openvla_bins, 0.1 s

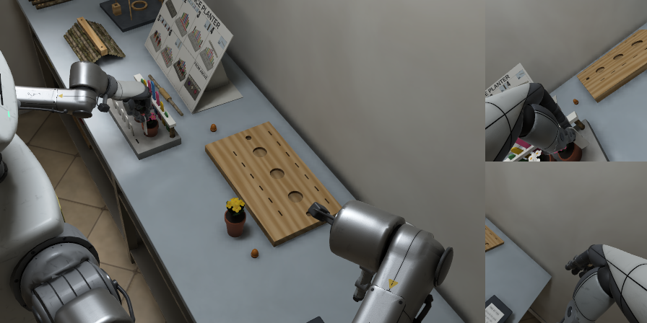R 226 176 953, -2 68 73, 79 -43 43, 104, tips 9 -10 133, 25 112 135, 7 113 135, -11 113 131. L -287 -129 1719, 10 62 77, -86 45 -25, 0, tips 18 -45 133, 18 -57 135, 7 -48 68, -11 -46 60. Base. Camera 1327, 2 -68 -73

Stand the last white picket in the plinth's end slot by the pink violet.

128 128 128 128 128 128 255 128 128 128 128 128 128 128 128 128 128 128 128 119 130 138 128 128 128 0 128 128 128 128 128 128 128 128 128 128 128 128 128 128 128
